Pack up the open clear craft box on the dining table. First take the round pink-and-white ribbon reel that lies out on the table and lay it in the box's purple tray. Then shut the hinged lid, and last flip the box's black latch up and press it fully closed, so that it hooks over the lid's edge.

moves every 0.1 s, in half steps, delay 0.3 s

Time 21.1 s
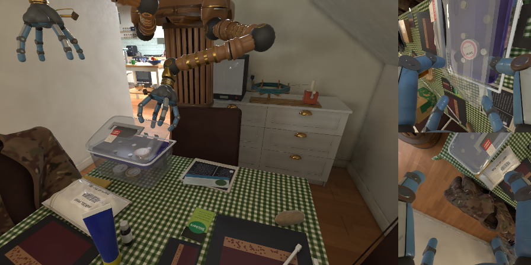C525 R355513463503600493450496414196t500390679i609500679m500609679r391500679e442460520 L453585454476579444456543579110t500565679i564500679m500435679r435500679e568498484

L506530521
L504524514
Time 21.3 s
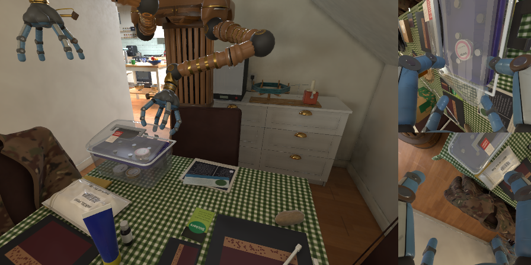C525 R355513463503600493450496414196t500390679i609500679m500609679r391500679e442459520 L454591457476578442456544578110t500565679i564500679m500435679r435500679e569503485

L504518508t500499499
L502514507
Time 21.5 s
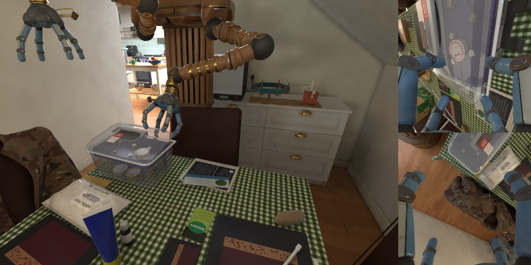C525 R355513463503600493450496414196t500390679i609500679m500609679r391500679e442459520 L455595459476578442456544578110t500565679i564500679m500435679r435500679e569507486

L499510504
L497506503
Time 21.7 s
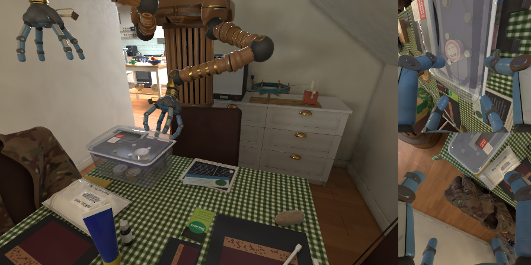C525 R355513463503600493450496414196t500390679i609500679m500609679r391500679e442459520 L455597460476578442456544578110t500565679i564500679m500435679r435500679e569509486

L499504504
L500504503
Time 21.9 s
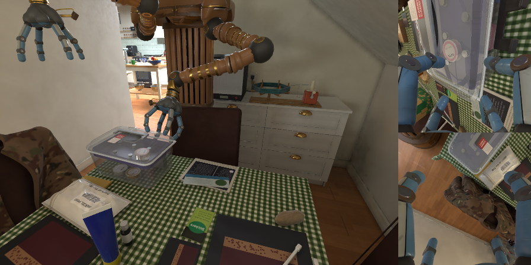C525 R355513463503600493450496414196t500390679i609500679m500609679r391500679e442459520 L455599460476578442456544578110t500564679i564500679m500435679r435500679e569510487

L500506503
L499506504
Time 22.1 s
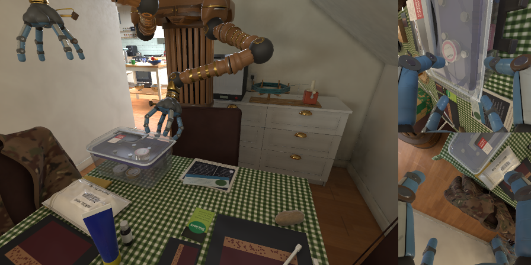C525 R355513463503600493450496414196t500390679i609500679m500609679r391500679e442459520 L455600460476578442456544578110t500564679i564500679m500435679r435500679e569511487

L501504508t500500501
L504500514
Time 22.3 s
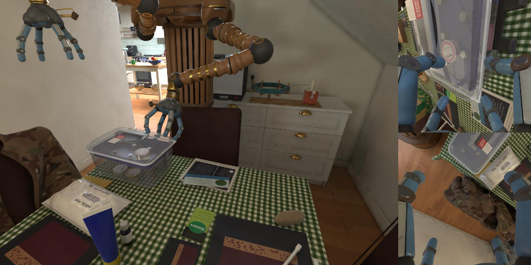C525 R355513463503600493450496414196t500390679i609500679m500609679r391500679e442459520 L455601460476578442456544578110t500564679i564500679m500435679r435500679e569511487

L507492532504500498500t500501500
L507482550510500495500
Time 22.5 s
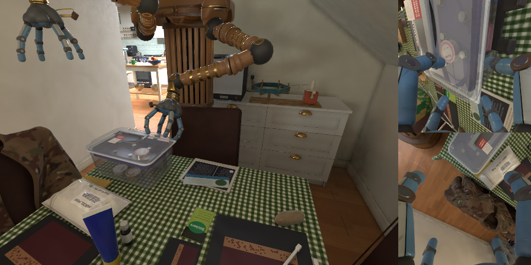C525 R355513463503600493450496414196t500390679i609500679m500609679r391500679e442459520 L455601461476578442456544578109t500564679i564500679m500435679r435500679e569512487

L499474557518500491500
L492472553525500489500
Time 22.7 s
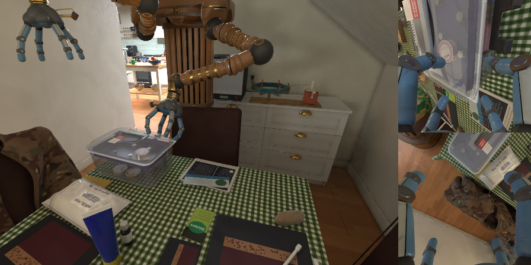C525 R355513463503600493450496414196t500390679i609500679m500609679r391500679e442459520 L456602463476578442456544578110t500564679i564500679m500435679r435500679e570512487

L489478541522500490500
L491486526515500492500
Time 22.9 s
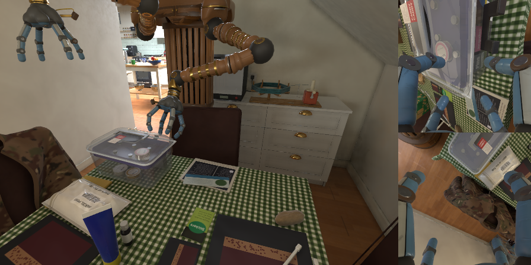C525 R355513463503600493450496414196t500390679i609500679m500609679r391500679e442459520 L457599469477581446457541580110t500565679i564500679m500435679r435500679e570511487

L496492515
hold
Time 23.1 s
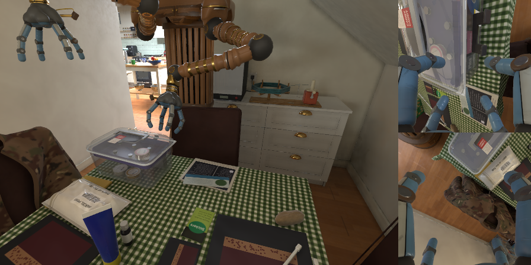C525 R355513463503600493450496414196t500390679i609500679m500609679r391500679e442459520 L456597474480586454458535584110t500565679i564500679m500435679r435500679e568507485

hold
hold
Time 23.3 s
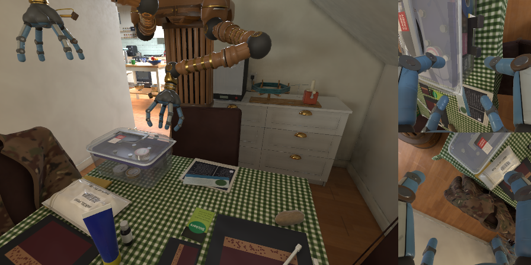C525 R355513463503600493450496414196t500390679i609500679m500609679r391500679e442460520 L455596476482589458459533585110t500565679i564500679m500435679r435500679e565505484

Lt500499500
Lt500485504i495499503m499505503r505499503
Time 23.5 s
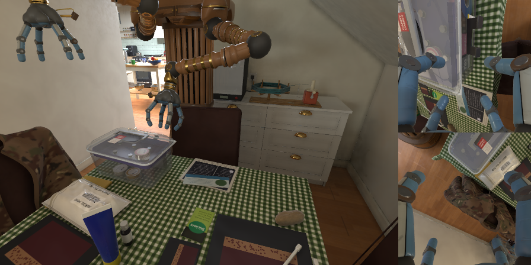C525 R355513463503600493450496414196t500390679i609500679m500609679r391500679e442460520 L455596476482589458459532585110t500565679i564500679m500435679r435500679e565505484

Lt500459504i487498508m499515508r514498507
Lt500435496i475496510m499523510r526497510
Lt500424478i473496507m499528507r527497507
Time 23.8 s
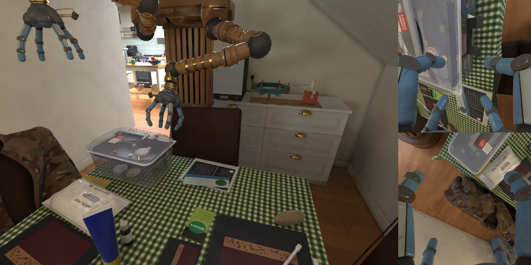C525 R355513463503600493450496414196t500390679i609500679m500609679r391500679e442459520 L455596476483589458459532585110t500565679i564500679m500435679r435500679e565505484

Lt500445476i480497503r520498503
Lt500474484i490499500m500513500r510499500
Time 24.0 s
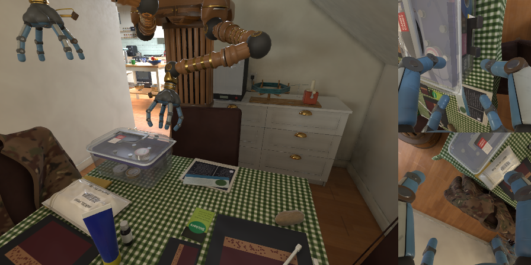C525 R355513463503600493450496414196t500390679i609500679m500609679r391500679e442459520 L455596476483589458459532585090t500549683i561499682m500439683r439499683e565505484

Lt500491493i493500499m500503500r508500499
Lt500502501i493501496m500510495r508501496
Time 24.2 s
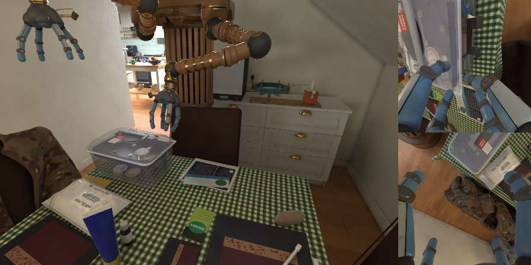C525 R355513463503600493450496414196t500390679i609500679m500609679r391500679e442459520 L455596476483589458459532585027t500500678i546496690m499453690r454497690e565505484

Lt500510508i491502482m501508482r509502482
Lt500516511i496504460m501504459r503503460
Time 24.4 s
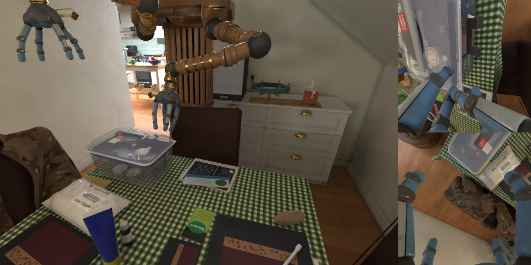C525 R355513463503600493450496414196t500390679i609500679m500609679r391500679e442459520 L455596476483589458459532585000t500474662i537495690m499464690r463496690e565505484

Lt500522514i503504451m501496452r496503451
Lt500520512i511503466m501497458r489502466
